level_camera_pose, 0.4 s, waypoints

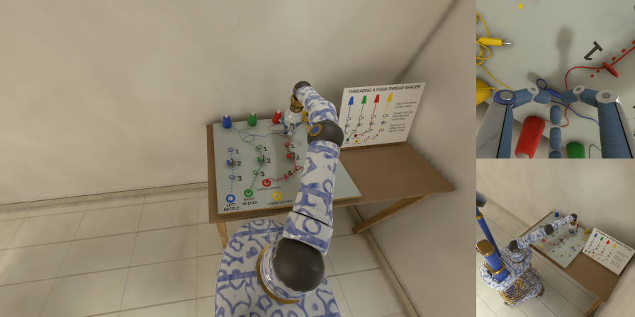R 277 641 708, 2 100 10, -95 5 -32, 18, tips 0 -16 132, 15 8 132, -15 8 132. Base. Head -6 51. Camera 1456, 0 78 62, 100 0 0
R569660427502600510405505468018t500500500i500500500m500500500 B500500500 E500500

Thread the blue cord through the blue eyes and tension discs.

R567660427503600507418507444014t500500499i498499500m502499500 E501500
